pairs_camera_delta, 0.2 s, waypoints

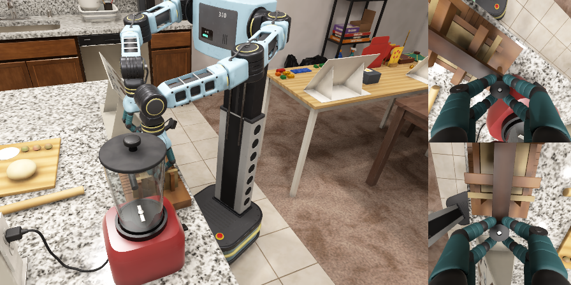R -256 -46 1055, -4 82 57, -88 24 -41, 8, tips 19 -13 129, 19 11 130, -19 11 130, -19 -12 130. L -162 76 881, -3 81 59, 85 33 -41, 9, tips 19 12 130, 19 -13 130, -19 -10 130, -19 13 130. Base. Camera 729, 5 -83 -56

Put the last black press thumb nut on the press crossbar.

R: position x=+0 y=+1 z=+0 rotation rx=-1.4 ry=+28.3 rz=+19.7 grip=-8 thumb thumb_x=-1 thumb_y=+3 thumb_z=-1 index index_x=+2 index_y=-6 index_z=-2 middle middle_x=+2 middle_y=-6 middle_z=-3 ring ring_x=+2 ring_y=+8 ring_z=-3 | L: position x=+0 y=+1 z=+0 rotation rx=-1.2 ry=+28.0 rz=+20.1 grip=-9 thumb thumb_x=-1 thumb_y=-4 thumb_z=-1 index index_x=+1 index_y=+7 index_z=-3 middle middle_x=+1 middle_y=+7 middle_z=-2 ring ring_x=+1 ring_y=-7 ring_z=-2 | base forward=+0 left=+0 turn_left=+0.0
